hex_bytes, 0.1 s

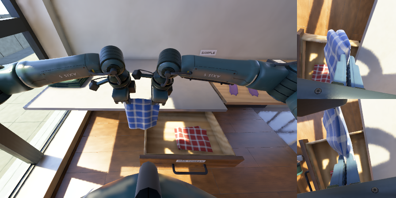R 20 326 354, -17 94 30, 0 -30 95, 4. L -87 323 356, 4 95 30, -1 -30 95, 4. Base. Head 0 41. Camera 1341, 0 66 75, 100 0 0

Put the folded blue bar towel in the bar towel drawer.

800800800800800800FD2800800800800800800FF47F573E800800800
